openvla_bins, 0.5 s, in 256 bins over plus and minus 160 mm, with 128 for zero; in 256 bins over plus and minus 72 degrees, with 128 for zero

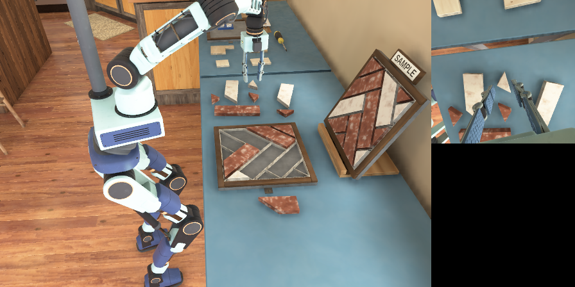R 153 -281 1430, 3 77 64, 98 -15 14, 45. Base. Camera 1609, -3 -77 -63

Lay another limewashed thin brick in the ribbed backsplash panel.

126 140 138 128 127 127 83 128 128 128
